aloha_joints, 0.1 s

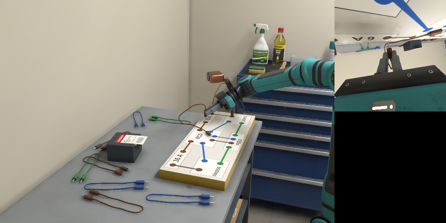R joints 65 -1 114 66 66 -104, 485 -472 91, 86 15 -50, -17 99 -1, 12. Base. Camera 721 1123 703, -3 -93 -35, -100 4 -1
[1.139, -0.024, 1.995, 1.159, 1.158, -1.822, 0.11, 0.000, 0.000, 0.000]

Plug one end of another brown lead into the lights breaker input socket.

[1.138, -0.017, 2.014, 1.170, 1.147, -1.847, 0.00, 0.000, 0.000, 0.000]
